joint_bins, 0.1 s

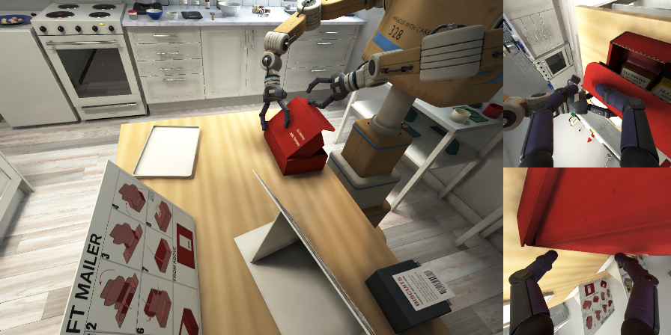R joints 73 14 -98 51 -42 23 13, 499 -50 943, 6 64 -76, -51 68 53, 90, tips 0 -55 146, 0 52 147. L joints 89 9 -118 117 -17 -48 89, 360 -73 1043, 46 -64 -62, 2 70 -71, 26, tips 0 21 146, 0 -21 147. Torso joints 632. Base. Camera 828 656 1465, -24 -67 -70, -96 27 6

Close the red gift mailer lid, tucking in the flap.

128 128 128 129 128 127 128 182 128 128 128 128 129 128 125 126 121 126 139 126 122 55 128 128 128 128 128 128 128 128 128 128
